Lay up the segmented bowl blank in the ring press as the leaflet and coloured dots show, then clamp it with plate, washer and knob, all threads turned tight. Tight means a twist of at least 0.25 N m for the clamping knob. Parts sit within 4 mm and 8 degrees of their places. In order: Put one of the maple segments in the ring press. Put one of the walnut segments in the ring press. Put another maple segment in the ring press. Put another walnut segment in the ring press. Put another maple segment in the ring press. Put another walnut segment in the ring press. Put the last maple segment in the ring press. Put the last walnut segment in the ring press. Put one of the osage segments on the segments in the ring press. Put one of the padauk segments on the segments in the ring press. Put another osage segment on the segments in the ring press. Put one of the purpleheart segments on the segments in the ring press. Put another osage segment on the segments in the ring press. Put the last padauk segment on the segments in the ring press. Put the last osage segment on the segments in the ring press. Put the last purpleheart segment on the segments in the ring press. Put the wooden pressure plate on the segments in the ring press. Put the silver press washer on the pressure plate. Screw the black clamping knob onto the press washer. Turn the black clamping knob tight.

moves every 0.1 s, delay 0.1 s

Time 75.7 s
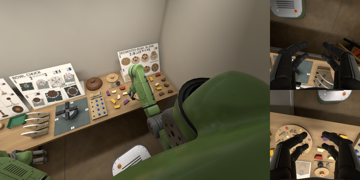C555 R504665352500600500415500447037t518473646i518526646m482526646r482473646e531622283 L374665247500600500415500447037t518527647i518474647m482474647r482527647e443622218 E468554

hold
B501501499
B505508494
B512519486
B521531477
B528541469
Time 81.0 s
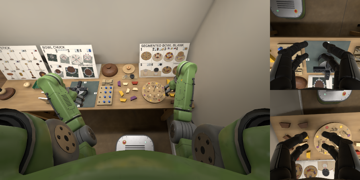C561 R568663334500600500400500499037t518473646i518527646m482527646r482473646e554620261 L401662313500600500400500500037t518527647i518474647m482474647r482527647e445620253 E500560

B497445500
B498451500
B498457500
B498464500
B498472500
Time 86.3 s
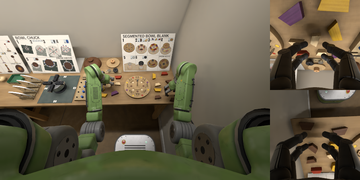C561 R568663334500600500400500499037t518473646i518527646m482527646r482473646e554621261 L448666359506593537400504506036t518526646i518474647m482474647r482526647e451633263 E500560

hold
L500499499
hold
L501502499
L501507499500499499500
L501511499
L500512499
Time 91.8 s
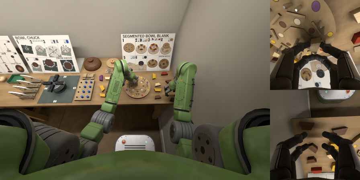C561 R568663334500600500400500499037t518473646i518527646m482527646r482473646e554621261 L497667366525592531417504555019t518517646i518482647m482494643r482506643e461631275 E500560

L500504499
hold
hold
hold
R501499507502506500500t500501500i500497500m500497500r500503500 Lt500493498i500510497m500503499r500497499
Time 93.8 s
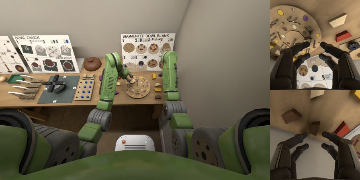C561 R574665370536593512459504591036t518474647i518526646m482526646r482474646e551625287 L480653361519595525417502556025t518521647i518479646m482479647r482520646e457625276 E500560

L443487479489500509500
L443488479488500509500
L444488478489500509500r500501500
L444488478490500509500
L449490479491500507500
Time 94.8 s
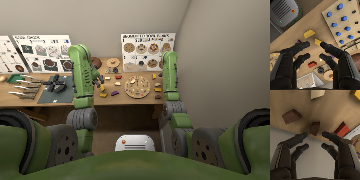C561 R574665370536593512459504591036t518474647i518526646m482526646r482474646e552625288 L435646343500600501417500555025t518521647i518479646m482479647r482521646e448608271 E500560

hold
hold
hold
hold
R499509499500501499500
R499517499
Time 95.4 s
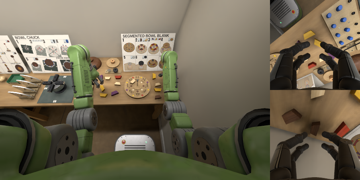C561 R574666370536593512460504591036t518474647i518526646m482526646r482474646e551626288 L435646343500600500417500555025t518521647i518479646m482479647r482521646e448608271 E500560

R500518499500501500500
R500513499
R500507498
R500503498
R500501499
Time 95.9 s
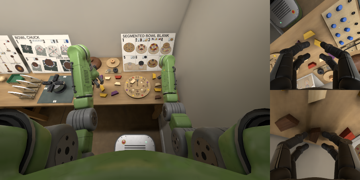C561 R574673370536593511460505592036t518474647i518526646m482526646r482474646e551628287 L435646343500600500417500555025t518521647i518479646m482479647r482521646e448608271 E500560

hold
hold
Rt500503500i500498500m500498500r500502500
Rt500509500i500492500m500492500r500508500
Rt500512500i500488500m500488500r500511500
Rt500512500i500488500m500488500r500512500
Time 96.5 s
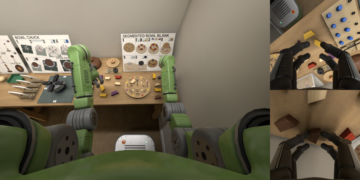C561 R574673370536593511460505592023t518481647i518520647m482520647r482480646e551628287 L435646343500600500417500555025t518521647i518479646m482479647r482521646e448608271 E500560

Rt500501500i500496500m500497500r500504500
Rt500505497i500493497m500497498r500504498
Rt500510495i500486493m500492495r500508495
Rt500514494i500482492m500486493r500513493
Rm500489495r500511495
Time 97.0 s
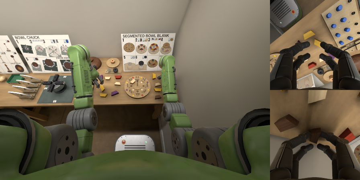C561 R574673370536593511460505592019t518483647i518518646m482507642r482493642e551628287 L435646343500600500417500555025t518521647i518479646m482479647r482521646e448608271 E500560

Rt500514494i500482493m500492497r500507497
hold
Rt500514495
hold
R500498499
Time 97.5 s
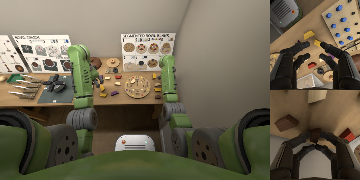C561 R574673370536593511460505592019t518483647i518518646m482506642r482494642e551628287 L435646343500600500417500555025t518521647i518479646m482479647r482521646e448608271 E500560

R500489499
R498477498500499500500
R491464497500496500500
R482457496500492500500
R467459493500487500500
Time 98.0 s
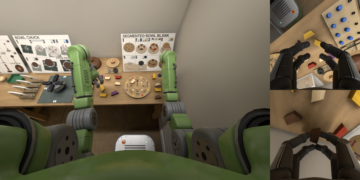C561 R570659369535592514455504589019t518483647i518518646m482506642r482494642e550624287 L435646343500600500417500555025t518521647i518479646m482479647r482521646e448608271 E500560

R454466491500483500500
R446473489500479500500
R444479489500477500500
R443483489500476500500
R444484489500475500500
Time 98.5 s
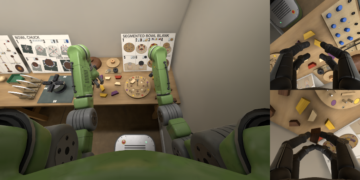C561 R543646365528592527425504566019t518483647i518518646m482506642r482494642e542622281 L435646343500600500417500555025t518521647i518479646m482479647r482521646e448608271 E500560

R444483489500474500500
R445483489500474501500
R445483489500474501500
R445485489500474501500
R444489489500474501500
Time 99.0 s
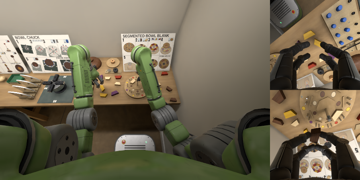C561 R510637359511592538402504519019t518483647i518518646m482506642r482494642e534619277 L435646343500600500417500555025t518521647i518479646m482479647r482521646e448608271 E500560

R446497489500476501500
R457518491500478501500
R470539494500480501500
R485549497500483501500
R497548499500487501500
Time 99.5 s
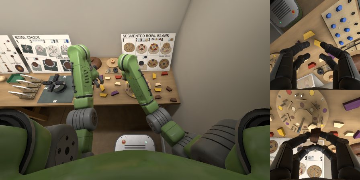C561 R492652356497592538402504483019t518483647i518518646m482506642r482494642e532626274 L435646343500600500417500555025t518521647i518479646m482479647r482521646e448608271 E500560

R502538499500493501500
R503526499
R502514499
hold
Re503492496
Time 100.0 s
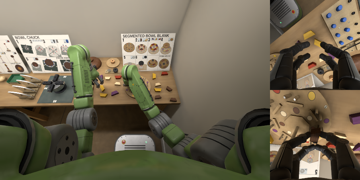C561 R492662356495592538402503479019t518483647i518518646m482506642r482494642e534631271 L435646343500600500417500555025t518521647i518479646m482479647r482521646e448608271 E500560

R501499499
Re502494497
hold
hold
R501502499501500500500
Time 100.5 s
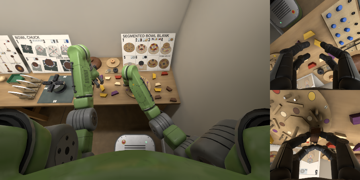C561 R492662356495592538402503479019t518483647i518518646m482506642r482494642e535629270 L435646343500600500417500555025t518521647i518479646m482479647r482521646e448608271 E500560

R501505499502501500500
R502506499
R504505499
R504504500
R503504500
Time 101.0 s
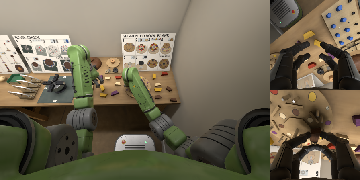C561 R493665356495592540402503480019t518483647i518518646m482506642r482494642e535631269 L435646343500600500417500555025t518521647i518479646m482479647r482521646e448608271 E500560

R502506501
R501507500
R501506500
R501504499
hold
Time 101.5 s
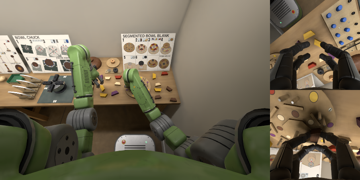C561 R493668356495592540402503480019t518483647i518518646m482506642r482494642e536632268 L435646343500600500417500555025t518521647i518479646m482479647r482521646e448608271 E500560

hold
hold
Rt500507497i500491497m500497499r500503499 L507502503501506499500t500505500i500495500m500495500r500505500
Rt500499500i500499500m500499500r500501500 L514505507503512498500
Ri500501500m500501500r500499500 L521506511505519497500
Rt500499500i500501500m500502500r500498500 L524507512507526495500
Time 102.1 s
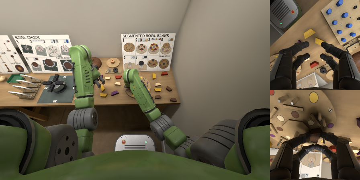C561 R493668356495592540402503480022t518481647i518519646m482507642r482493642e536632268 L440648347503600504427500568034t518525647i518475646m482475647r482525646e449610272 E500560

Rt500499500i500502500m500502500r500498500 L525508513507532493500t500501500
Rt500498500i500502500m500502500r500498500 L525509513507535492500
R500497500i500502500m500502500r500498500 L524509514506536491500
R500493500i500502500r500498500 L523509513505536490500
R501488499i500499500m500502500r500497500 L523510514503535489500
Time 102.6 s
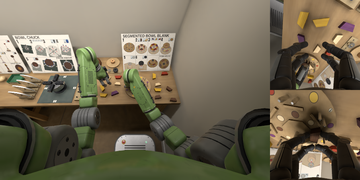C561 R493667356495592540402503480027t518479647i518522646m482509642r482490642e536631269 L454653354522597506481498598036t518526647i518474646m482474647r482526646e449613276 E500560

R500484499m500507502r500494502 L524512514502535489500
R498479497499500500500r500493503 L523515514501532490500
R497472496499500500500m500506502r500493503 L521518512501526492500
R502462492497500499500m500505502r500495502 L515519508501516495500
R512454490495500499500m500504502 L508518503
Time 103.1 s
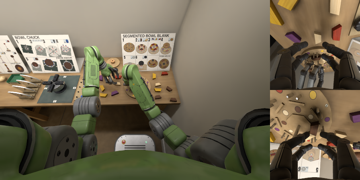C561 R493656355495592539402503480025t518479647i518521646m482516644r482483645e534627271 L464661360536593493529496596036t518526647i518474646m482474647r482526646e449611289 E500560

R534462489492500499500m500504502r500497502 L503511500500501499500
R555478489490500499500r500498501
R567491490489501499500r500498501
R571497492488501499500
R571499492488500498500
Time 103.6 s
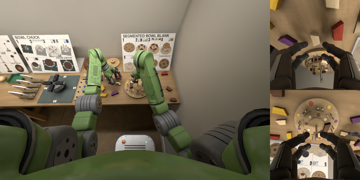C561 R516643350496597524402501480025t518479647i518520646m482520646r482480647e543619271 L466665361538592492531496595036t518526647i518474646m482474647r482526646e449612290 E500560

R571500492488500498500
R570500492489500498500
R569501492490501498500
R564502492491501498500
R556503492493500498500
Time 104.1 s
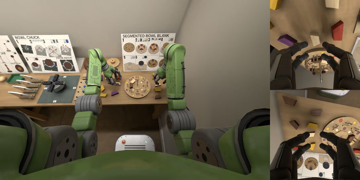C561 R552643346498600505402499480025t518479647i518520646m482520646r482480647e553609272 L465665361538592492531496595036t518526647i518474646m482474647r482526646e449612289 E500560

R541506494
R526509496
R512506497
hold
hold
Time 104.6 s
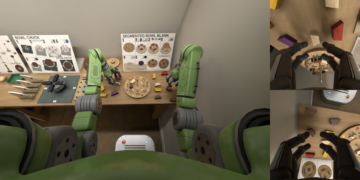C561 R568646344499600501402499480025t518479647i518520646m482520646r482480647e556609272 L465665361537592492531496595036t518526647i518474646m482474647r482526646e448612289 E500560

hold
hold
L500509499
L501517499501500501500
L501518499
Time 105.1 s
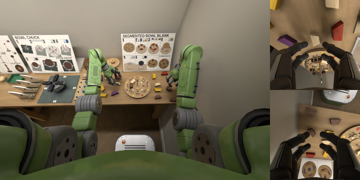C561 R568646344500600501402500480025t518479647i518520646m482520646r482480647e556609272 L465669361537593492531496595036t518526647i518474646m482474647r482526646e449614289 E500560

L500513499
L500508499
L500503499
L500500499
hold
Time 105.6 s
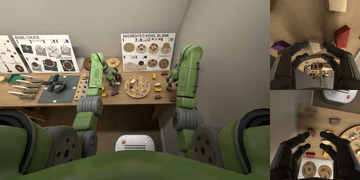C561 R568646344500600501402500480025t518479647i518520646m482520646r482480647e556609271 L466673361537593492531495595036t518526647i518474646m482474647r482526646e449615289 E500560

Lt500496500i500502500m500503500r500498500
Lt500491500i500508500m500509500r500492500
Lt500487500i500511500m500512500r500488500
Lt500489500i500511500m500512500r500488500
Lt500499500i500501500m500506500r500495500
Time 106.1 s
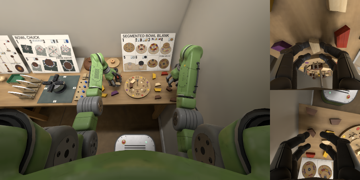C561 R568646344500600501402500480025t518479647i518520646m482520646r482480647e556609272 L466673361537593493531495595021t518517648i518480647m482484647r482516647e449615289 E500560

L500500499t500501499i500499500m500505500r500495500
Lt500492497i500509497m500506497r500495498
Lt500486495i500516494m500512494r500488495
Lt500483494i500522492m500516492r500484492
Lm500512494r500488494
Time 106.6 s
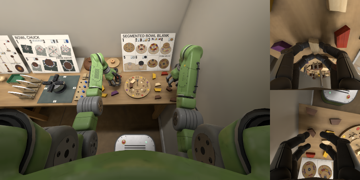C561 R568646344500600501402500480025t518479647i518520646m482520646r482480647e556609272 L466673361537593492531495595019t518515647i518480647m482495643r482507644e449615289 E500560

hold
hold
L500490499
L501479498500501500500
L507469495500506500500
L516464491500511500500
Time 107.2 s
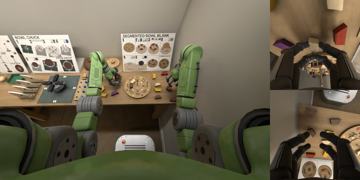C561 R568646344500600501402500480025t518479647i518520646m482520646r482480647e556609271 L466667361536593492532495594019t518515647i518480647m482495643r482507643e449612289 E500560

L529471486499518499500
L538482481498524499500
L543493479498528500500
L544499478499528500500
L541504479499523499500
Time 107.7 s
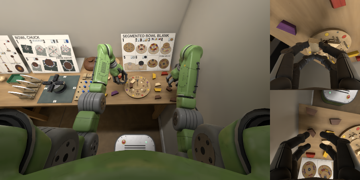C561 R568646344500600501402500480025t518479647i518520646m482520646r482480647e556609272 L483657352531592477566497575019t518515647i518480647m482495643r482507643e458604290 E500560

Re500501501 L536506481499517499500e517495500
L525509486500510500500
L514510492500504500500
L506508496
L502502498
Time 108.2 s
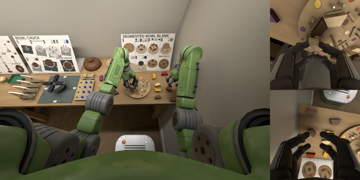C561 R567646344500600501402500480025t518479647i518520646m482520646r482480647e556610272 L498662345525592470581497558019t518515647i518480647m482495643r482507643e464605289 E500560

hold
hold
L498502499500499500500
L498506500
L500507500500499499500
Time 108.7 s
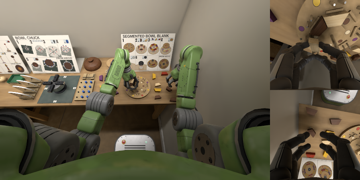C561 R567646344500600501402500480025t518479647i518520646m482520646r482480647e556610272 L497663345525592470581497559019t518515647i518480647m482495643r482507643e463606289 E500560

L501505501
L501504502
L500504502
L499505501
L498506500
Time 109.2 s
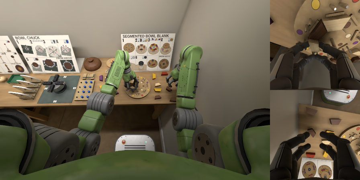C561 R567646344500600501402500480025t518479647i518520646m482520646r482480647e556610272 L498667346526592470580496559019t518515647i518480647m482495643r482507643e464608290 E500560

L499505499
L499502500
hold
hold
hold
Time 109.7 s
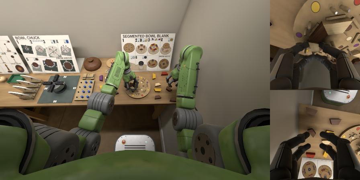C561 R567646344500600501402500480025t518479647i518520646m482520646r482480647e556610272 L498668347526592470580496559019t518515647i518480647m482495643r482507643e463608290 E500560

R495502496501494500500t500495500i500505500m500506500r500495500 Lt500493498i500511497m500505498r500495498
R490504493503486500500i500506500r500494500 Lt500501500i500501500m500501500r500499500
R486506490505477501500r500495500 Li500499500m500499500r500501500
R484507489506470502500 Lt500501500i500498500m500498500r500502500
R484508489507464504500i500501500 Lt500501500i500498500m500498500r500502500
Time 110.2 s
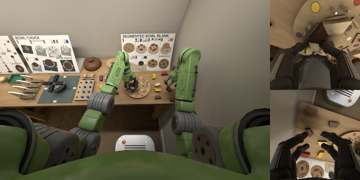C561 R563649341498600506410501456035t518474647i518526646m482526647r482474647e554613265 L498668347526592470580496559023t518517647i518478647m482494644r482508644e463608290 E500560

R484507490507461505500 Lt500502500i500498500m500497500r500503500
R486507490506460506500 L500497499t500504499i500497499m500491501r500508501
R486508490505460506500e501507491 L500493499i500498499m500489502r500509502
R486508491505461507500e501508497 L500488499i500501499m500490502r500510502
R487508492504461508500 L499483499r500510502
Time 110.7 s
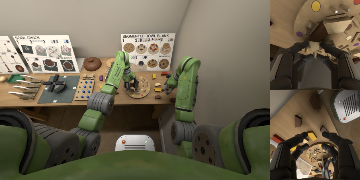C561 R554653336480597509467502405036t518474647i518526646m482526647r482474647e554616259 L498665347526592470581496559029t518521647i518476646m482483645r482514645e464607290 E500560

R487510492502460509500e503498507 L494480497500498501500i500502500m500496501r500510502
R486512492501461509500 L485479494501495502500i500502500r500508502
R486514492500464508500 L470478492503488503500i500502500r500501500
R487515492500470507500 L457477492504480505500r500498499
R490516493500481504500 L449480493505473508500r500497499
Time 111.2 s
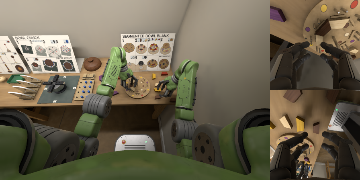C561 R547660332464593491532504405036t518474647i518526646m482526647r482474647e555614262 L486655344526594479569497572026t518521646i518479646m482480646r482523647e458605281 E500560

R494517496500491502500e500501502 L447484496506469510500r500498500e485510474
R497512498e500499501 L447487497505466512500e488515480
Re500498500 L448489498503465512500e490511486
L447489499502466513500
L446489500500468513500
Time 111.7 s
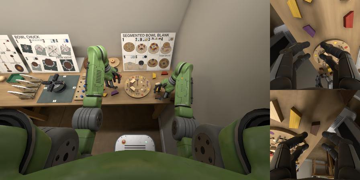C561 R545663332463592488540504408036t518474647i518526646m482526647r482474647e555613263 L461647344515599499523498597026t518521646i518479646m482480646r482521647e452608271 E500560

L447490500499472511500
L452493499499478509500
L463498499499487506500
L475503499
L487503499500499501500
